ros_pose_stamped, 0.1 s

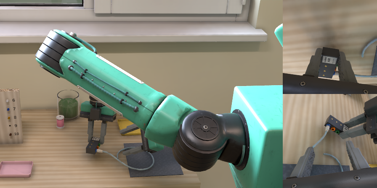R 458 364 87, 38 74 -55, 78 6 62, 60. L 543 451 46, -26 9 -96, -36 -93 1, 29. Camera -775 534 901, 88 -15 -46, -14 -99 5
right_pose: {position: {x: 0.4581, y: 0.3637, z: 0.0874}, orientation: {x: -0.500, y: -0.726, z: -0.469, w: 0.063}}
right_gripper: {position: 0.0599}
left_pose: {position: {x: 0.5435, y: 0.4512, z: 0.0456}, orientation: {x: -0.973, y: 0.180, z: 0.140, w: 0.023}}
left_gripper: {position: 0.0290}

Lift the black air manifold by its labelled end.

right_pose: {position: {x: 0.4580, y: 0.3638, z: 0.0874}, orientation: {x: -0.500, y: -0.726, z: -0.469, w: 0.063}}
left_pose: {position: {x: 0.5401, y: 0.4513, z: 0.0479}, orientation: {x: -0.985, y: 0.103, z: 0.141, w: 0.011}}
left_gripper: {position: 0.0002}
